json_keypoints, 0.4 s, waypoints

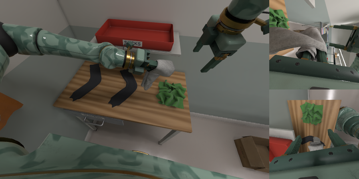R 466 -162 1196, 20 3 -98, -95 -25 -21, 84. L 451 -26 1141, 24 -92 -32, -29 -38 88, 17. Base. Head 11 54. Camera 115 14 1433, 57 12 -81, 20 -98 0
{"right": {"points": [441.1, -165.7, 1313.0, 514.7, -148.8, 1206.3, 416.4, -174.6, 1184.9]}, "left": {"points": [422.2, 84.4, 1178.8, 445.3, -32.8, 1156.9, 456.2, -18.5, 1124.2]}, "base": [0.0, 0.0, 0.000], "head": [0.199, 0.949]}

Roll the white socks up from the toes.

{"right": {"points": [441.2, -165.3, 1313.0, 514.8, -148.5, 1206.3, 416.5, -174.2, 1184.9]}, "left": {"points": [422.7, 84.3, 1179.1, 436.8, -32.7, 1149.9, 466.0, -18.6, 1131.3]}, "base": [0.1, -0.1, -0.001]}
